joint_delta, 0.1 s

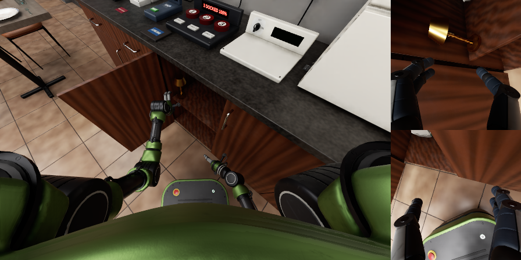R joints -14 -41 116 50 -30 83, 324 -142 443, 52 -4 -85, -38 -91 -19, 126, tips 0 -75 146, 12 74 147, -12 74 147. L joints -5 14 90 9 -73 10, 727 149 591, 93 -6 -36, -36 -23 -90, 80, tips 0 49 146, 12 -48 146, -12 -48 146. Torso joints 310. Camera 96 -2 1297, 48 -1 -88, -3 -100 0

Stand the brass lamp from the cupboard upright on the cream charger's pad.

L498498500486559408501t500501500i500500500m500500500
